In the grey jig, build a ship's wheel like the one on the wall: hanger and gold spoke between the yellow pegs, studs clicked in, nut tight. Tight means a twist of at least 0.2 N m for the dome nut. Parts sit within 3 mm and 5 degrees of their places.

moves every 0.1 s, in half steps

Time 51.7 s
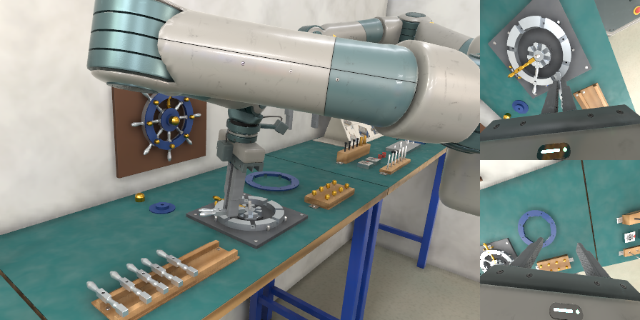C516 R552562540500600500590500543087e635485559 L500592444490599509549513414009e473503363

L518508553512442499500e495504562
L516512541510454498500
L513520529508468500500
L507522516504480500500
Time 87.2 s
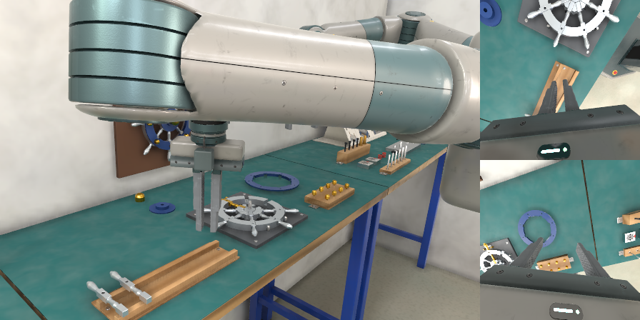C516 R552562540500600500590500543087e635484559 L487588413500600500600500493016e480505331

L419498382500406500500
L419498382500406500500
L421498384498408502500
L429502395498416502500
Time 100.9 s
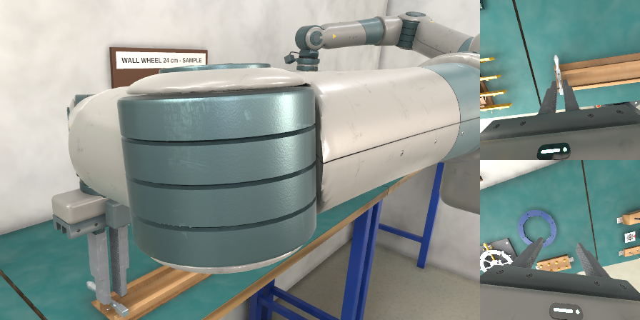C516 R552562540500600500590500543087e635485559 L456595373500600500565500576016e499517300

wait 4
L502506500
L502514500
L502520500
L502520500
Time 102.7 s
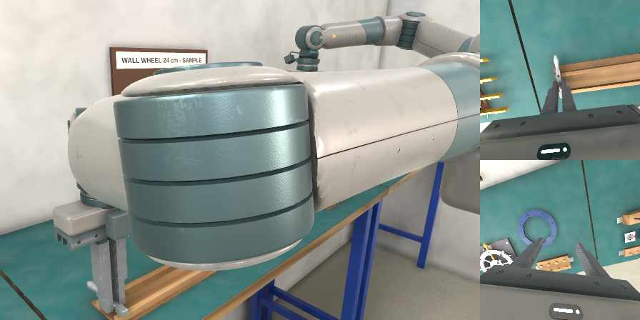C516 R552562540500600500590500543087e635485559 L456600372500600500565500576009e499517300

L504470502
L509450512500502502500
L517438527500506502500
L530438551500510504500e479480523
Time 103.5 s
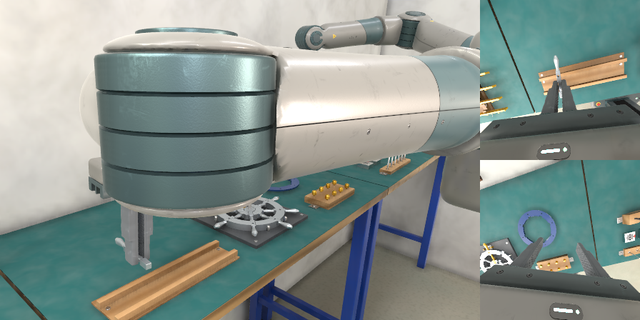C516 R552562540500600500590500543087e635485559 L464587388497600500573503568009e493512308

L570492625498528506500e435458599
L572494629500530506500
L572496631498530506500
L572496631500530506500
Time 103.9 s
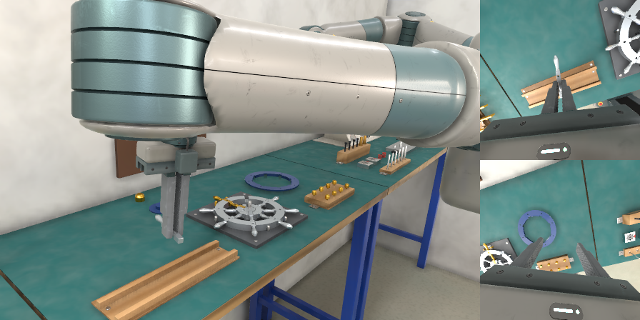C516 R552562540500600500590500543087e635485559 L473586405493600499582506557009e483506325

L572498631498530506500
L572498631498528504500e453464658
L572498631498528504500
L572498631498528506500
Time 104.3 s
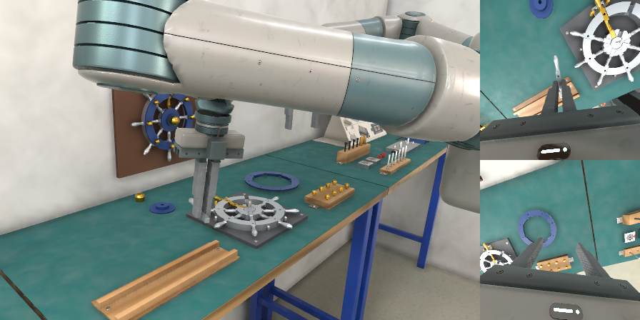C516 R552562540500600500590500543087e635485559 L486586429490599498591510541009e475500349

L572498631498530506500
L572498633498530506500e492480674
L572498631498530506500e504486674
L572502631498528506500e514488671
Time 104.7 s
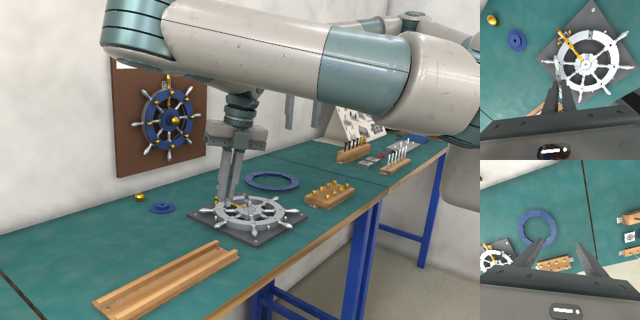C516 R552562540500600500590500543087e635484559 L497586451486599498596514525009e473496377

L570510627498528506500e522496663
L565528615498526504500
L554542597498522504500
L535548564
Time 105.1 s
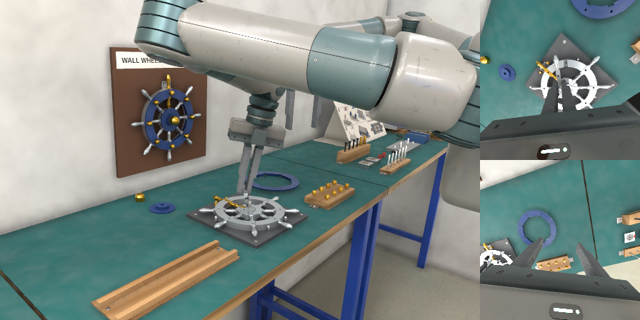C516 R553562540500600500590500543087e635484559 L508590470483599498598517511009e477497402

L518544533500508502500
L508530510
hold
hold
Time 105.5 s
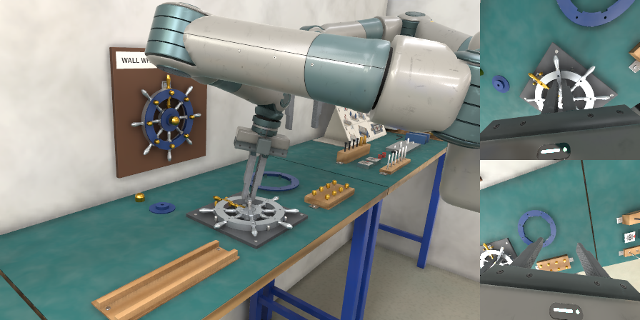C516 R552562540500600500590500543087e635484559 L510596474482598499598518507009e478501408

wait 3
L500498498
L498498496
hold
hold
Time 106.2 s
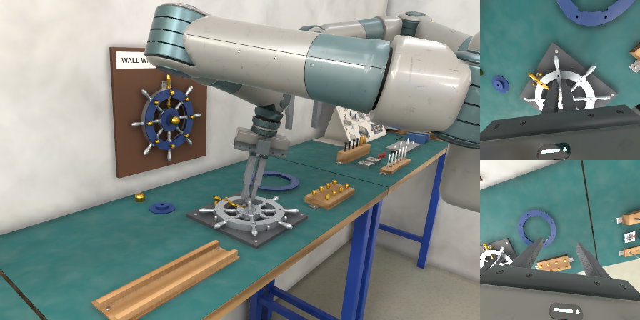C516 R553562540500600500590500543087e635484559 L510596474482598499598518507009e478501408

hold
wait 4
L502504500
L502508500
L504510500
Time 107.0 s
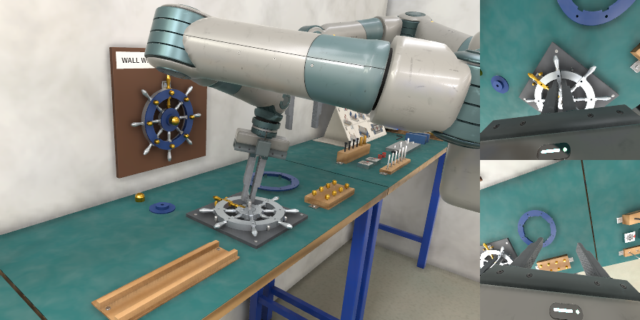C516 R553562540500600500590500543087e635484559 L510597474482598499598518507009e478501408

hold
L504504498
L504504498502500498500
L502506498502500490500
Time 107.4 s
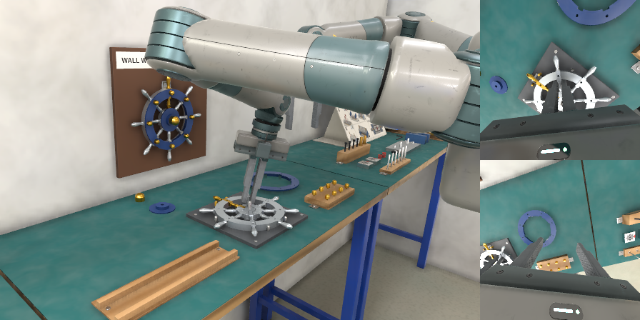C516 R552562540500600500590500543087e635484559 L510598474483598499598517507009e478502408

L502508498503500480500
L502508498503500472500
L500508498503500472500
L500506498503500480500
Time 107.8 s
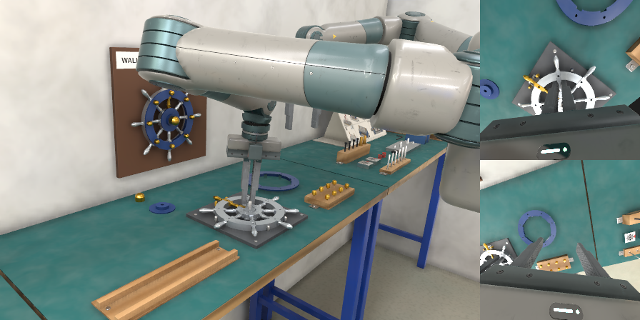C516 R552562540500600500590500543087e635484559 L510600474497600500600503507009e476506402

hold
L500500498
L500500498500500500500
hold
hold
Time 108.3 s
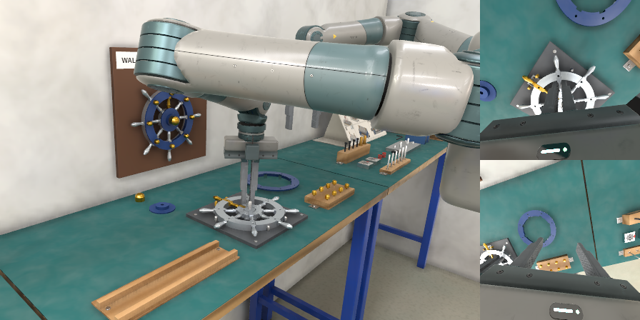C516 R553562540500600500590500543087e635484559 L510600474500600500600500508009e475507400

R494506494500498500500 L500500498500500500510
R485516487500496500500 L500496498500500500507
R465536476500490500500 L502486498
R448554466500486500500 L500470498
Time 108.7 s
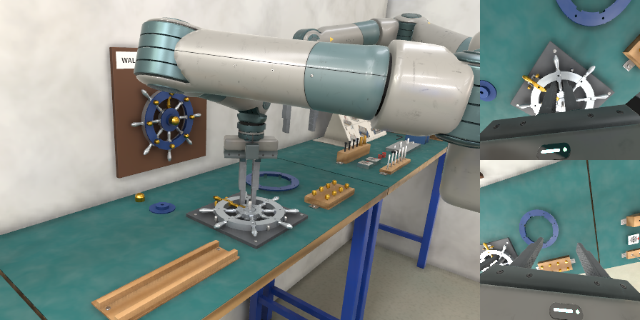C516 R549566538500600500589500546087e633486559 L510599474500600500600500508016e475507400

R434574455500482500500 L500452498e502468496
R428588451500480500500 L498436496500500500532
R428602451500480500500e407558474 L494424492
R436610455500480500500 L489418485
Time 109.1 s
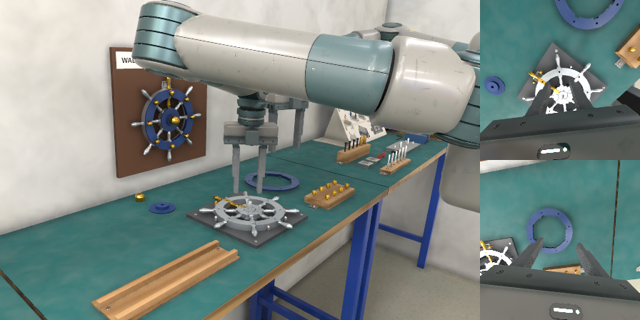C516 R537580531501600499584500555087e619493556 L509589473500600500600500508048e476501399

R448612464502484502500 L479416475
R463606474502488502500 L468418464
R479584483 L452422452
R490560492 L439432439
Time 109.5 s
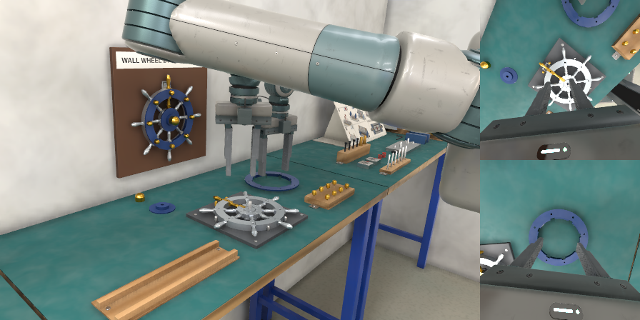C516 R532595527501600500580500560087e609503553 L505578469500600500600500508048e475494390

R498534496 L425448424e492484404
L414464416e495492398
L404480407
L398490401
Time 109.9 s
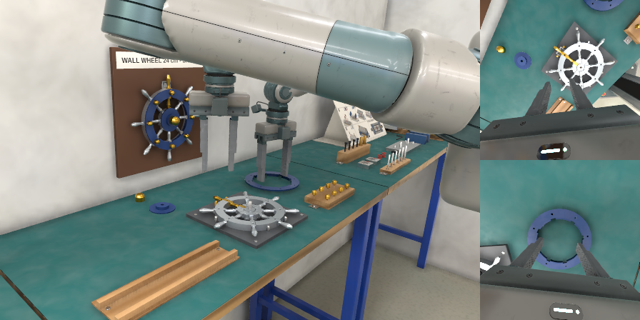C516 R531600527500600500580500560087e608506552 L489571454500600500600500508048e474493373

L397496399500500502500
L395498399
L397498399e510522404
L397498397e514518411
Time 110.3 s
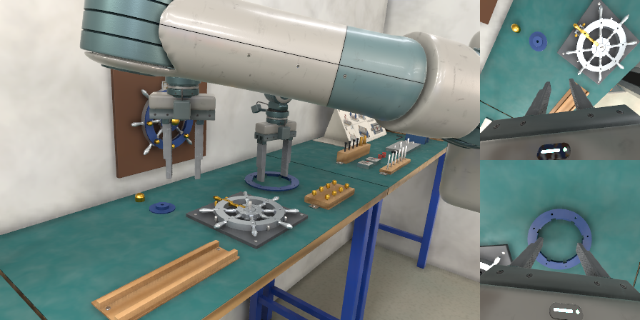C516 R531600527500600500580500560087e608506552 L472571438500600501600500507048e474497355

L397498397e516516421
L397500399e518516425
L397502399
L396508401
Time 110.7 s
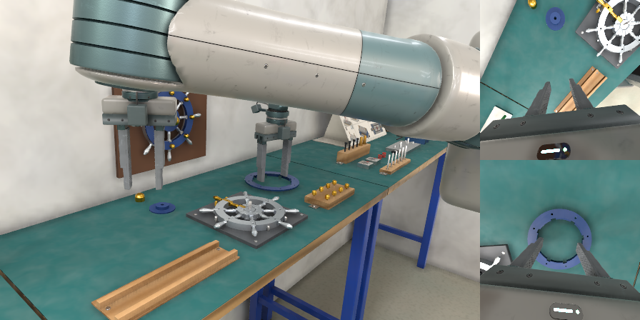C516 R531600527500600500580500560087e608506552 L456571424500600501600500507048e477499341

L404518407
L416528418
L443534441
L466534464
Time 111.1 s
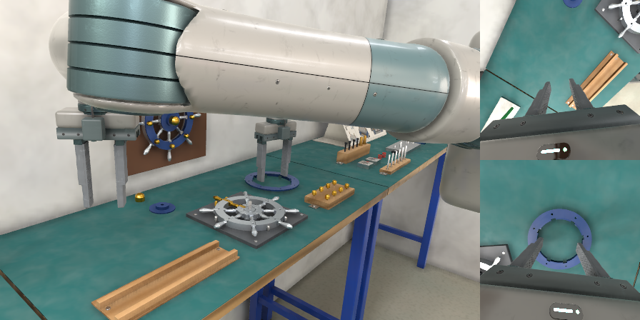C516 R531600527500600500580500560087e608506553 L441576410500600500600500507048e479504334

L487524483
hold
hold
L502498500
hold
